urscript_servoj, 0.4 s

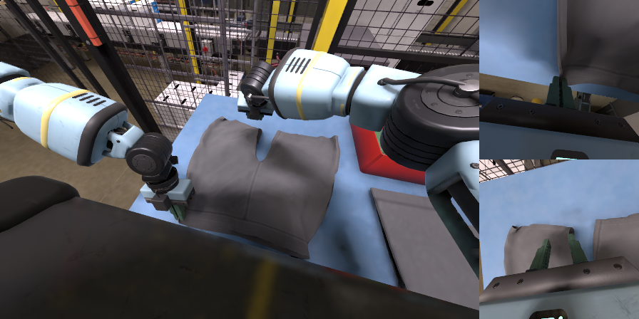R joints 125 -8 -114 57 -97 58 -113, 662 82 109, 49 7 -87, 9 -100 -3, 35. L joints -38 131 37 137 100 -51 77, 274 215 38, -30 -15 -94, 13 -99 11, 3. Torso joints 403. Base. Head 14 54. Camera 186 18 497, 56 14 -81, 25 -97 0
servoj([2.1758, -0.1387, -1.9873, 0.9949, -1.6851, 1.0061, -1.9702]) # right
rq_move(174) # right
servoj([-0.6546, 2.2825, 0.6494, 2.3971, 1.7465, -0.8937, 1.3420]) # left
rq_move(247) # left
set_torso([0.403])
set_base([0.000, 0.000, 0.0000])
set_head([0.2512, 0.9509])

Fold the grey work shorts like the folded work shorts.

servoj([2.1760, -0.1370, -1.9876, 0.9974, -1.6857, 1.0050, -1.9692]) # right
servoj([-0.6936, 2.3933, 0.7057, 2.3900, 1.7505, -0.8463, 1.4408]) # left
rq_move(244) # left
set_base([0.000, 0.028, 0.0010])
